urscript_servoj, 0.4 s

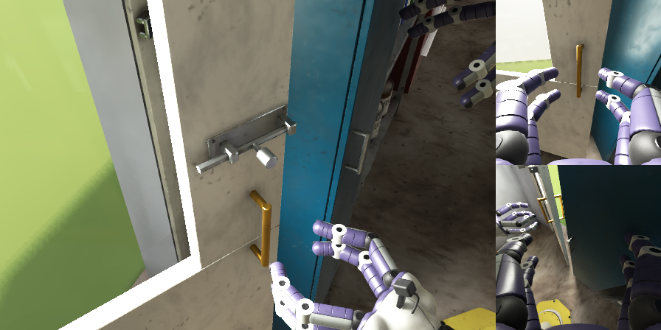R joints 98 41 -46 144 -104 105 -18, 525 -167 1218, 78 29 -55, 37 -93 3, 202, tips 29 -117 235, 29 116 235, -29 116 235, -29 -116 235. L joints 18 16 2 134 -135 66 -97, 741 243 1032, 84 -54 -9, -54 -84 0, 90, tips 30 58 235, 29 -58 235, -29 -57 235, -29 58 234. Torso joints 512. Camera 752 697 1745, 13 -68 -72, -98 -18 -1
servoj([1.7170, 0.7107, -0.8094, 2.5104, -1.8076, 1.8247, -0.3098]) # right
rq_move(0) # right
set_thumb([0.029, -0.117, 0.235]) # right
set_index([0.029, 0.116, 0.235]) # right
set_middle([-0.029, 0.116, 0.235]) # right
set_ring([-0.029, -0.116, 0.235]) # right
servoj([0.3107, 0.2836, 0.0320, 2.3465, -2.3628, 1.1462, -1.6966]) # left
rq_move(142) # left
set_thumb([0.030, 0.058, 0.235]) # left
set_index([0.029, -0.058, 0.235]) # left
set_middle([-0.029, -0.057, 0.235]) # left
set_ring([-0.029, 0.058, 0.234]) # left
set_torso([0.512])

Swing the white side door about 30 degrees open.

halt
